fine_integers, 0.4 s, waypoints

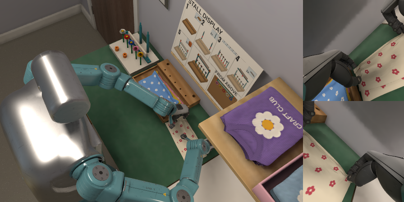R 593 -247 29, 0 0 -100, 100 0 0, 0, tips 14 34 123, 21 45 124, 5 44 124. L 571 -47 48, 0 0 -100, -100 1 0, 33, tips 16 -26 123, 21 -73 125, 4 -76 125. Base. Camera 64 -550 1399, 28 42 -86, 85 -53 2
59253,-24658,2908,22244,22168,-19,0,1399,3375,12343,2130,4483,12369,486,4406,12377,57091,-4663,4751,22141,-22276,-66,3342,1558,-2567,12345,2104,-7254,12497,417,-7564,12471,0,0,0

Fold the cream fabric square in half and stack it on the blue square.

59238,-24659,2876,22243,22175,-21,0,1945,6724,10750,1822,2506,11219,507,3447,11783,59369,-4397,4646,22153,-22255,-58,1757,1640,-3879,12100,2103,-6086,12327,419,-6804,12420,-11,1,1
